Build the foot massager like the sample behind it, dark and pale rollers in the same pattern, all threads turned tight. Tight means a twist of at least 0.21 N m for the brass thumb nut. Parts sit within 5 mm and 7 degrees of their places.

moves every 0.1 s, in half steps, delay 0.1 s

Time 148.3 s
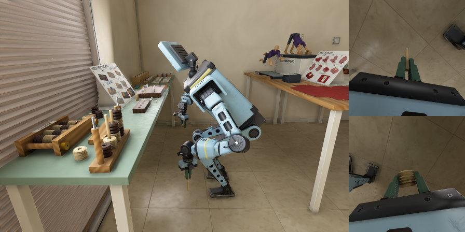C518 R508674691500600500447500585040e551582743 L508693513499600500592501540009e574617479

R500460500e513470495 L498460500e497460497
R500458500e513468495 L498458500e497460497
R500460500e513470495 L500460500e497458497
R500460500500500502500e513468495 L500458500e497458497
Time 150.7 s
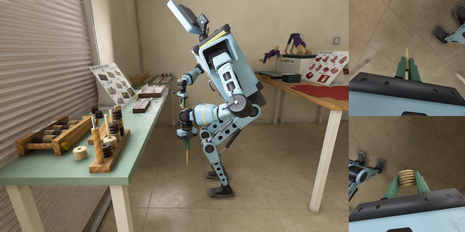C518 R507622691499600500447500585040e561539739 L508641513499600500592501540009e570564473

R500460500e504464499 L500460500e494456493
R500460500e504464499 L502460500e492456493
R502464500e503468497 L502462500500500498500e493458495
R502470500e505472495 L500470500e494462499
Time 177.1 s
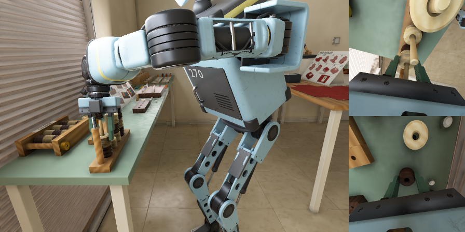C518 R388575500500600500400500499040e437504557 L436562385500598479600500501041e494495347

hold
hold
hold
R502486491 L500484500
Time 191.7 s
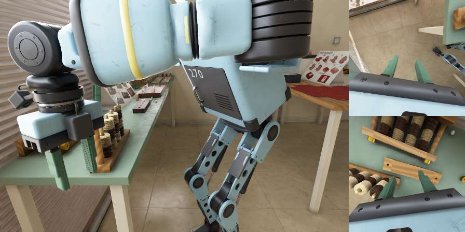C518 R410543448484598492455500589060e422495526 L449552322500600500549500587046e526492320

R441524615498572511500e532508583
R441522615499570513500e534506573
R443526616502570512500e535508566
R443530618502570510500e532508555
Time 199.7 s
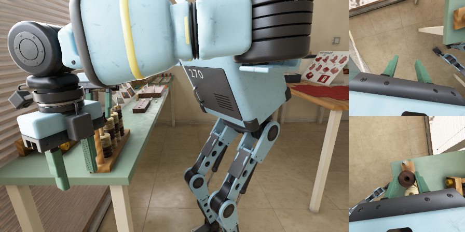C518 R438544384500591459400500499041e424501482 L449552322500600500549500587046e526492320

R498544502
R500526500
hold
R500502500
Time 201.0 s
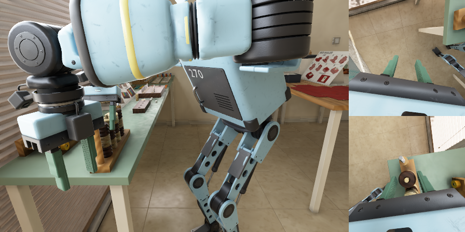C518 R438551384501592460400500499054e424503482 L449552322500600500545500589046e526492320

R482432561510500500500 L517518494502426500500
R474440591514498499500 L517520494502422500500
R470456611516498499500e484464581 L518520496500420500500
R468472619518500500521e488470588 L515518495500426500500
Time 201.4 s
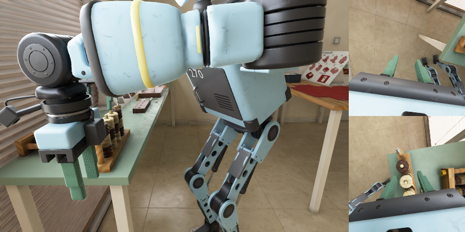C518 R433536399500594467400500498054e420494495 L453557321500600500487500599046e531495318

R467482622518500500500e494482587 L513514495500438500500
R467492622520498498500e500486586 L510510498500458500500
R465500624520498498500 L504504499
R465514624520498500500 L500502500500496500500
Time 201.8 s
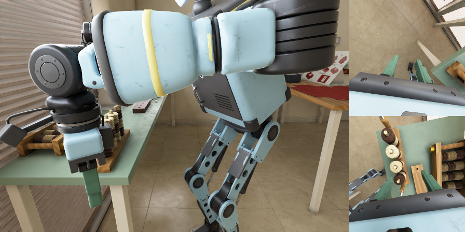C518 R426533425500598480400500498075e420490515 L456559320500600500450500586046e533495317

R467528622520498500500
R469542615518500500500
R471560606516500501500
R476574589515500501500e519520559
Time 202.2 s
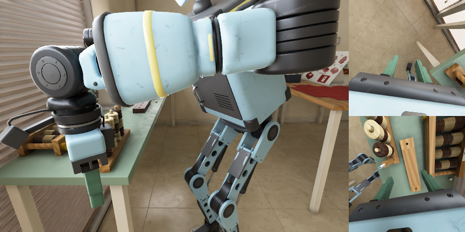C518 R418540450500600493400500497075e424494533 L456559320500600500449500586046e532495317

R483584563512500499500e514524538
R489578537e508524521
R495562517e506522509
R500540508502500500500
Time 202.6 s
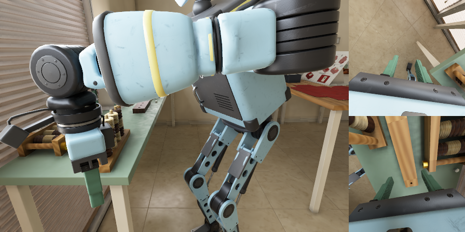C518 R415557462500600500400500497075e426499539 L456559320500600500449500586046e533496317

hold
R500504500
hold
hold
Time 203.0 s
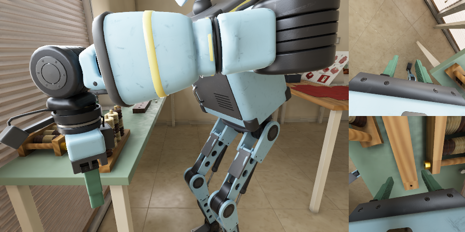C518 R415560463500600500400500497075e426500539 L456559320500600500449500586046e532495317

hold
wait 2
R501510477
R501522455
R501534449500500502500
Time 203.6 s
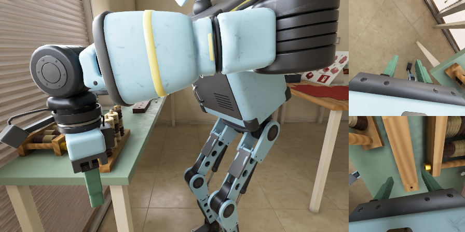C518 R415562458500600500400500497075e424501534 L456559320500600500449500586046e532495317

R501540455
R500548473
R500554490
R500550500
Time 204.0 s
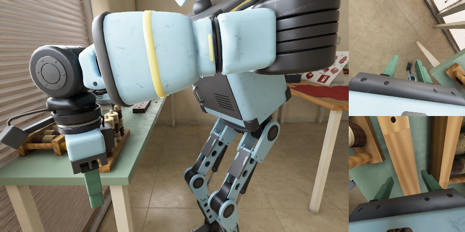C518 R415571452500600500400500497075e423505528 L456559320500600500449500586046e532495317

R502542500e501514496
R500524500e500504498
hold
hold
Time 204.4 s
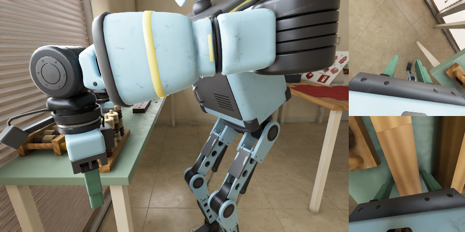C518 R415578451500600500400500497075e423508527 L456559320500600500449500586046e532496317

R500498502500500500474
hold
R500500500
hold
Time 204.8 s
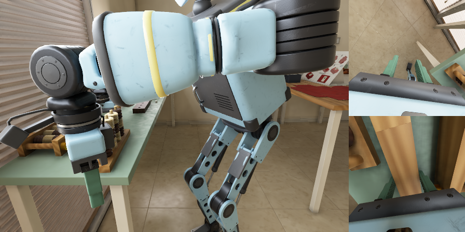C518 R415578452500600500400500497060e423508527 L456559320500600500449500586046e532496317

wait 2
R500470492
R500438482
R498416462
R499408447
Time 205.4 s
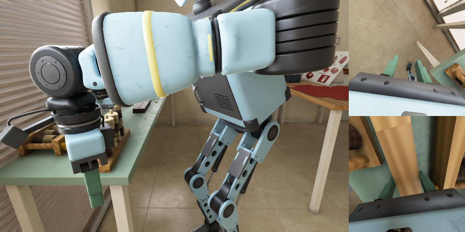C518 R415570449500600500400500497060e422504524 L456559320500600500449500586046e532496317

R497404437500502500500e486456446
R498408435e489454439
R498412433e493458436
R498414431e497460429
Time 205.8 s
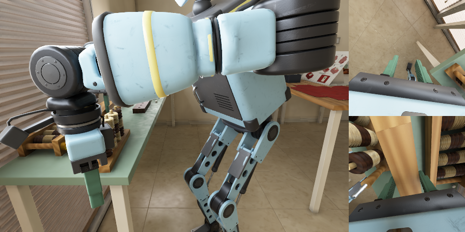C518 R415550436500600500400500498060e419495511 L456559320500600500449500586046e532496317

R497418429e501460428
R498424431498500500500e505458427
R500448441
R498468451498502500500
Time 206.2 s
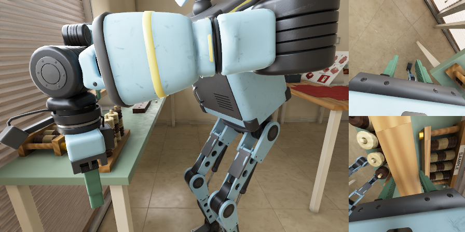C518 R414535423500600501400500498060e420489499 L456560320500600500449500586046e532496317

R499490474
hold
R500498500
hold
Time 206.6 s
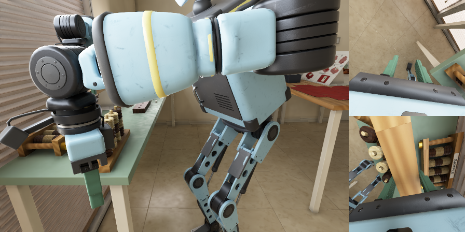C518 R414531416500600500400500499060e421487492 L456559320500600500449500586046e532495317

hold
hold
hold
R524502489
R550504475
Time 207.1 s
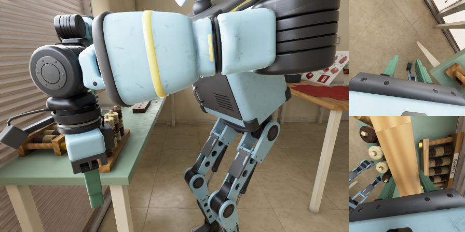C518 R416531415500600500400500499060e421487492 L456559320500600500449500586046e532495317

R567504467502498502500
R570504465
R568506465
R561506469e511496463
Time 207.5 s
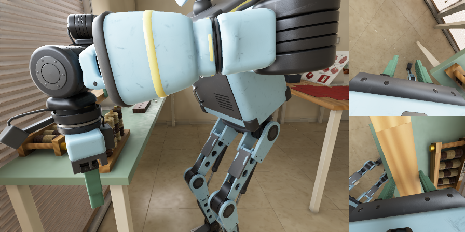C518 R431532408499600501400499498060e423488484 L456559320500600500449500586046e532495317

R543508479
R524512489
R509516496
R502516500
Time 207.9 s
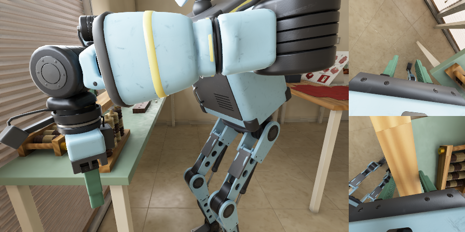C518 R437535405499600501400499498060e424488480 L456559320500600500449500586046e532496317

R500516500
R500514500
R500512500502498500500
hold
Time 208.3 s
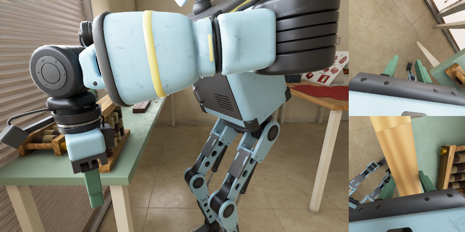C518 R437538405500600501400500498060e424490480 L456559320500600500449500586046e532496317

hold
hold
R500510500
R500522500
R502524500
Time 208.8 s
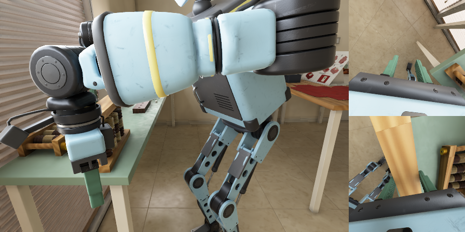C518 R437539405499600501400500498060e424491480 L456559320500600500449500586046e532496317

R502518500
R500514500
R500514500
hold
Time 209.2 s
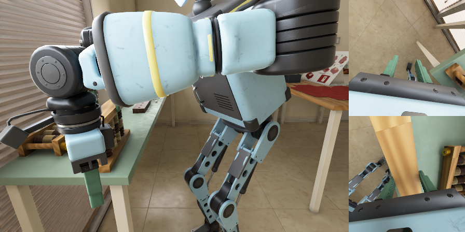C518 R437544405500600501400500498060e424493480 L456559320500600500449500586046e532496317

hold
hold
R502502500500500500518
hold
hold
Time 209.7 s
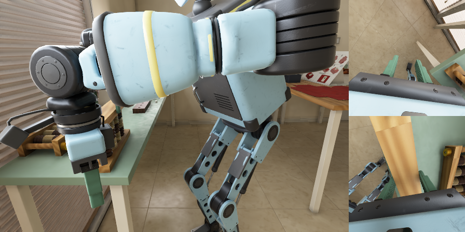C518 R437545405500600502400500498070e424494480 L456559320500600500449500586046e532496317

hold
R497484503500496500500 L490500510500492500500
R493458506500492500500 L473500526500476500500
R480446512500472500500 L454498544500462500500
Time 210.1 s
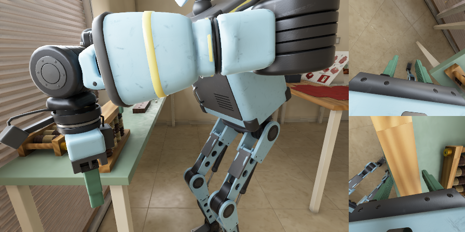C518 R437544405500600502400500497078e424493480 L455559321500600500447500585046e532496318

R462458524500444500500e493474526 L439498560500450500500
R449478531500424498500e490486539 L432500566500446500500
R444492534500418498500e490498539 L434500563500446500500
R446506536500416498468e490506541 L444500555500452500500
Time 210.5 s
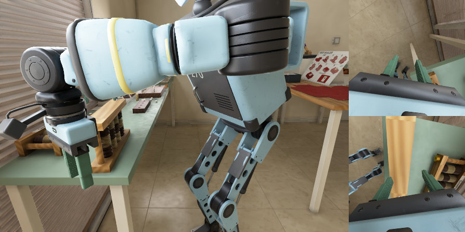C518 R428535410499600501411500454078e422489487 L441559334500600500419500558046e515496326

R446514534500416498500 L458498542500464502500
R446526534500418500500 L474500524500478502500
R448536534500418500500 L490500508
R452552533500420500500 L498500502500498500500
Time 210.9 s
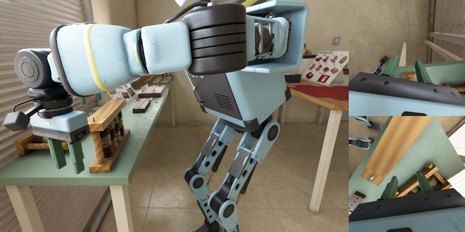C518 R418538417500600500448500414046e421491494 L433559342500600500407500538046e510496330

R455572530502428498500 L500500500
R466578524502448500500e499532516
R482566512500472500500e500524510
R495542503498488500500
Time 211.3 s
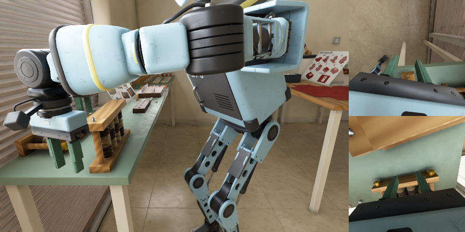C518 R408554423500600500499500400046e420499499 L433559342500600500407500537046e509496331

R500520502
hold
hold
hold
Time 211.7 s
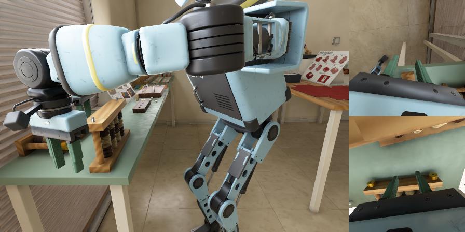C518 R408558423500600500502500400046e420501500 L433559342500600500407500537046e509496331

B500500498
B500500492
B500499482
R498500500 B500499472
B500499464
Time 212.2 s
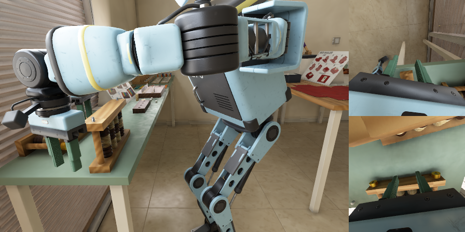C518 R406558429500600500498500400046e422501506 L429559346500600500409500540046e503496333

B501499456
B501498448
B501498441
B500498435
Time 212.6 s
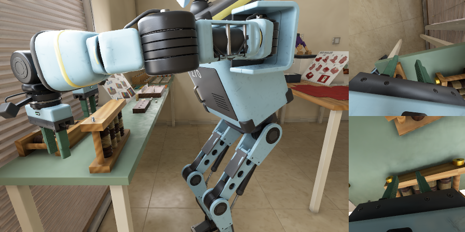C518 R403558449500600500484500401046e430501525 L413559365500600500415500553046e483496342

B500498430
B501498426
B501498422
B501498420
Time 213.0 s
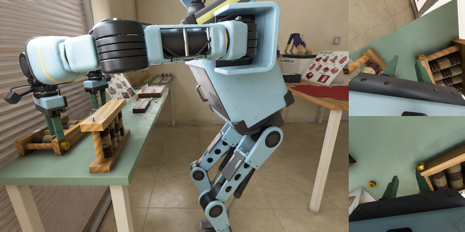C518 R403558477500600500466500406046e442501544 L398559392500600500427500568046e465496354

B501497419
B501497419
B500498421
B500498423
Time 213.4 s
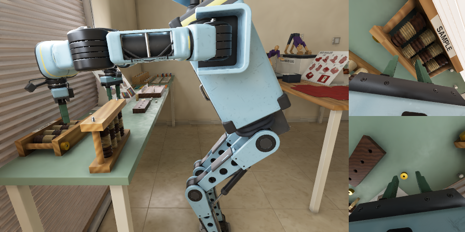C518 R411558513500600500444500417046e465501568 L385559432500600500445500584046e441496378

B501498427
B501498431
B501498436
B500498442
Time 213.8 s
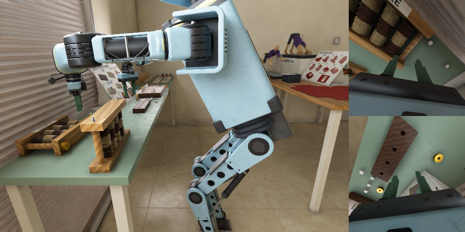C518 R428558545500600500425500433046e497501587 L382559473500600500468500595046e422496411

B500499449
B500499458
B501499466
B501499475
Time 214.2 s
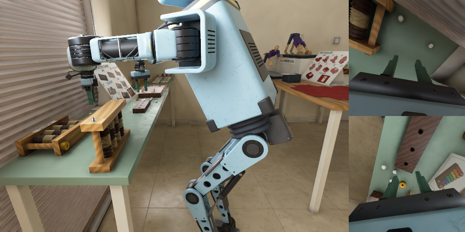C518 R441558562500600500416500445046e514501593 L386559497500600500482500598046e416496428

B500499484
B500500493
hold
hold
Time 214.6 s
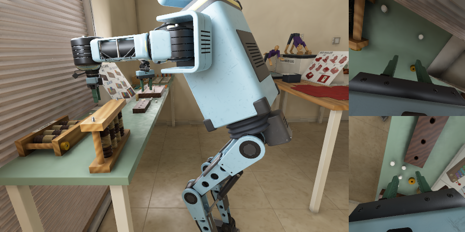C518 R446558567500600500414500449046e518501594 L388559504500600500486500599046e415496432

hold
hold
R484510520500494500500 L517506513
R466524542500488500500 L532514526
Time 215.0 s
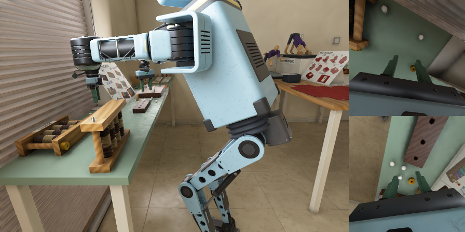C518 R445558567500600500415500448046e517501593 L388559504500600500486500599046e415497433

R456540554500486498500 L545524539
R454548555500484500500 L553532546
R466548540500488500500 L552538544
R481542525502494500500 L545540538
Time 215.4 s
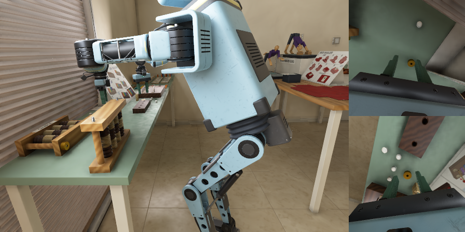C518 R436565577500600500420500440046e512504589 L396564512500600500486500599046e416499437

R492524512 L530538526
R498508502500498502500 L517532515
R500500500 L507518505
hold
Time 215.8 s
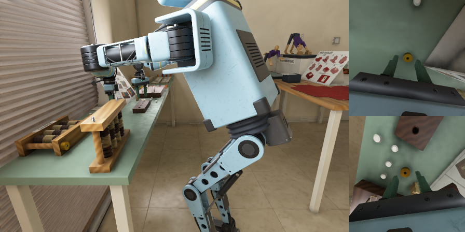C518 R434571580500600500422500437046e510507587 L404573518500600500486500599046e418504443

L500498500500500500500
L500500500
hold
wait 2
R504518501 L503518505
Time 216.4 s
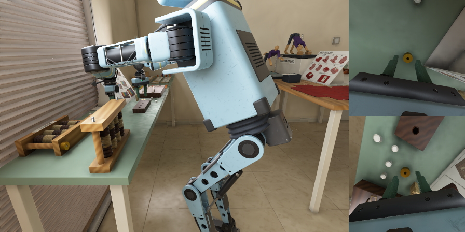C518 R434571580500600500422500438046e510507587 L404573518500600500486500599046e418504443

R509534504 L506534509
R507540505 L506540507
R502532502 L500532502
R502518500 L498520498
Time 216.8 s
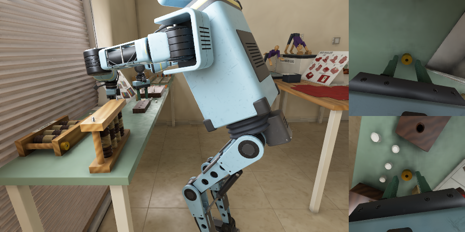C518 R435577581500600500422500438046e511510587 L405578519500600500486500599046e419507445

R500504500
L502500500
R500500500500500500472 L502500502500500500472
L500500500
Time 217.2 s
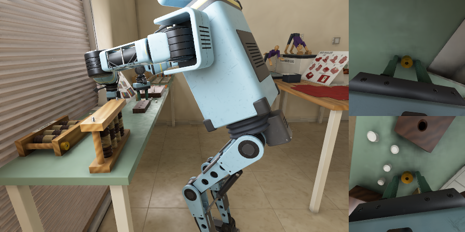C518 R435579581500600500422500438046e511511586 L405581519500600500486500599046e420508445

hold
hold
hold
hold
